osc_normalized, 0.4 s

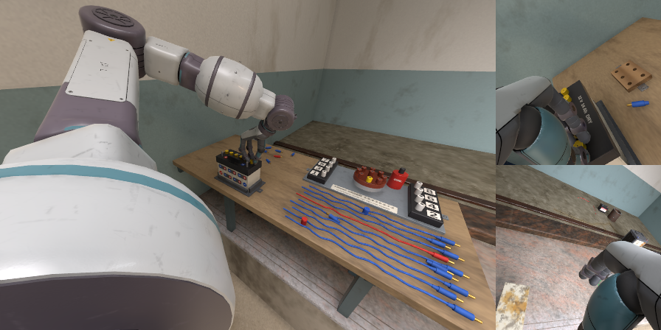R 804 -216 359, 0 0 -100, 100 -1 0, 119, tips 21 -14 152, 30 130 154, 6 130 155. L 425 667 148, -2 4 -100, 51 -86 -5, 6, tips 21 -43 153, 33 -67 154, 9 -71 154. Base. Head 70 31. Camera 192 83 496, 29 80 -52, 94 -34 0

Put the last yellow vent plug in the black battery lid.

[0.000, 0.000, 0.000, 0.000, 0.000, 0.000, -1.00, 0.000, 0.000, 0.000, 0.000, 0.000, 0.000, 0.000, 0.000, 0.000, 0.001, -0.002, 0.040, 0.000, 0.000, 0.000, 1.00, 0.000, 0.000, 0.000, 0.000, 0.000, 0.000, 0.000, 0.000, 0.000, 0.000, 0.000, 0.000, 0.000, 0.000]
